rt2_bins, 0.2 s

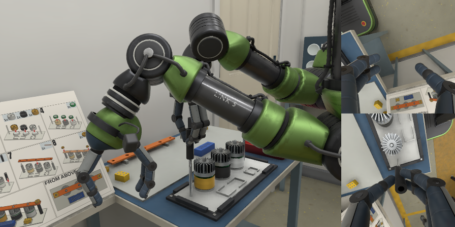R 389 203 160, -3 0 -100, -98 21 3, 7, tips 0 -12 145, 12 12 146, -12 13 146. L 369 430 125, 0 0 -100, 42 91 0, 62, tips 0 40 145, 12 -39 146, -12 -39 146. Base. Camera 2 701 375, 64 -73 -24, -75 -66 -4

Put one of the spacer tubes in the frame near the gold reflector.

0 128 128 124 128 129 128 255 128 128 128 128 128 128 128 128 128 128 128 128 128 128 128 129 128 128 128 128 128 128 128 128 128 128 128 128
